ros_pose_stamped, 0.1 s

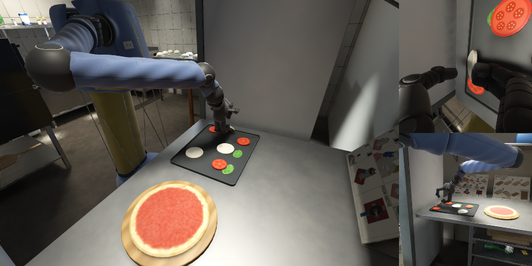R 788 -194 73, 11 62 -78, -14 -76 -63, 29, tips 0 -27 158, 15 25 159, -15 24 160. Base. Camera 946 -1018 516, -31 80 -52, 94 33 -4
pose: {position: {x: 0.7878, y: -0.1936, z: 0.0734}, orientation: {x: -0.939, y: 0.083, z: -0.030, w: 0.333}}
gripper: {position: 0.0294}
thumb: {thumb_x: 0.0000, thumb_y: -0.0273, thumb_z: 0.1585}
index: {index_x: 0.0152, index_y: 0.0247, index_z: 0.1594}
middle: {middle_x: -0.0152, middle_y: 0.0244, middle_z: 0.1596}
base: {forward: 0.0000, left: 0.0000, turn_left: 0.000}

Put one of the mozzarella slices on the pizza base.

pose: {position: {x: 0.7886, y: -0.1893, z: 0.0810}, orientation: {x: -0.907, y: 0.080, z: -0.037, w: 0.411}}
gripper: {position: 0.0291}
index: {index_x: 0.0152, index_y: 0.0252, index_z: 0.1594}
middle: {middle_x: -0.0152, middle_y: 0.0238, middle_z: 0.1598}
